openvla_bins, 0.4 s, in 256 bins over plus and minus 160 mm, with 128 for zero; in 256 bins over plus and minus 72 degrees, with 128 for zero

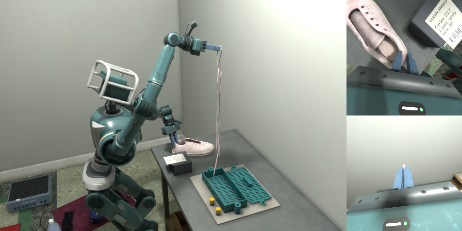R 192 -298 1402, 95 10 30, 26 31 -92, 4. L 12 170 1940, 27 95 18, -75 32 -58, 14. Base. Camera 1133, -4 -89 -46

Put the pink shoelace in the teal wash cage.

148 153 77 118 142 130 1 128 128 128 128 128 128 21 128 128 128
